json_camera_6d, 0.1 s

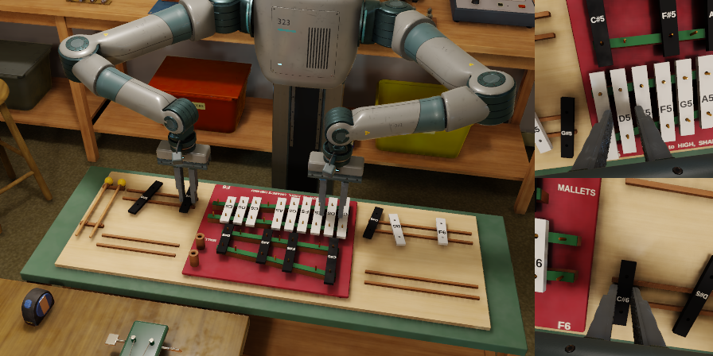R -213 50 1595, -1 77 64, -98 -12 13, 21. L 163 83 1510, 0 77 63, -98 -12 13, 35. Base. Camera 1909, 1 -77 -64
{"right": {"position": [-0.213, 0.050, 1.595], "rotation": [-0.175, 0.624, -0.761, -0.985, -0.117, 0.130], "gripper": 0.021}, "left": {"position": [0.163, 0.083, 1.510], "rotation": [-0.177, 0.623, -0.762, -0.984, -0.116, 0.134], "gripper": 0.035}, "base": [0.000, 0.000, 0.000]}

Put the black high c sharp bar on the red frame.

{"right": {"position": [-0.211, 0.030, 1.576], "rotation": [-0.175, 0.623, -0.762, -0.985, -0.117, 0.130], "gripper": 0.000}, "left": {"position": [0.165, 0.071, 1.499], "rotation": [-0.177, 0.623, -0.762, -0.984, -0.116, 0.134], "gripper": 0.035}, "base": [0.000, 0.000, 0.000]}
